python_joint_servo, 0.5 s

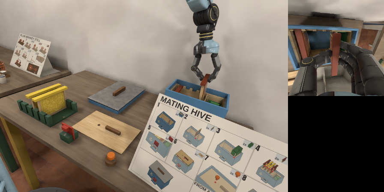R joints 41 76 -22 66 8 33 61, 524 -729 261, -13 -28 -95, -36 -88 30, 16, tips 0 -22 175, 30 18 178, 0 18 178, -30 18 178. Torso joints 895. Base. Camera -231 -459 514, 87 3 -49, 10 -99 11
arm.servo_j([0.714, 1.331, -0.378, 1.150, 0.139, 0.572, 1.063])
arm.gripper.move(0.016)
arm.move_thumb(0.000, -0.022, 0.175)
arm.move_index(0.030, 0.018, 0.178)
arm.move_middle(0.000, 0.018, 0.178)
arm.move_ring(-0.030, 0.018, 0.178)
torso.move(0.895)
base.move(0.000, 0.000, 0.000)

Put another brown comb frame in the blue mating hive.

arm.servo_j([0.732, 1.470, -0.371, 1.041, 0.159, 0.534, 1.080])
arm.gripper.move(0.002)
arm.move_thumb(0.000, 0.005, 0.162)
arm.move_index(0.030, 0.003, 0.172)
arm.move_middle(0.000, 0.003, 0.172)
arm.move_ring(-0.030, 0.003, 0.173)
torso.move(0.899)
